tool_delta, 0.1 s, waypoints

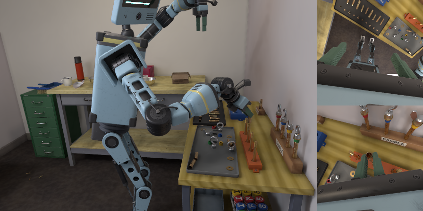R 384 393 999, 65 72 24, 34 -1 -94, 14. L 239 21 1393, 1 100 0, 10 0 -99, 110. Base. Camera 558, -2 31 95, 100 6 0

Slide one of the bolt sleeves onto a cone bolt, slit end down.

R490499510500500500494 L500501500500499500500 B500500500
